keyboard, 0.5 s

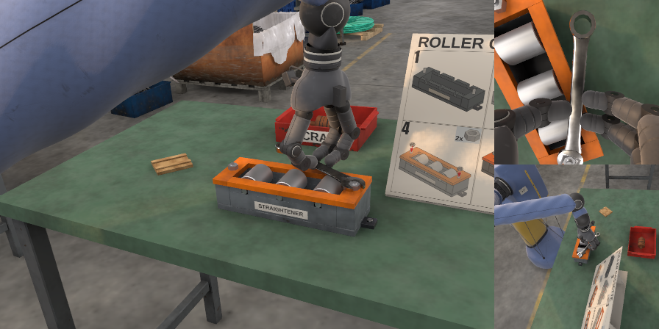R 94 378 795, -6 100 4, 80 2 60, 10, tips 0 -17 159, 15 15 161, -15 15 160. Base. Camera 1306, -4 42 91, 100 8 0

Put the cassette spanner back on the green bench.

> d5 f2 w4 e4 x10 middle 0 -1 -1
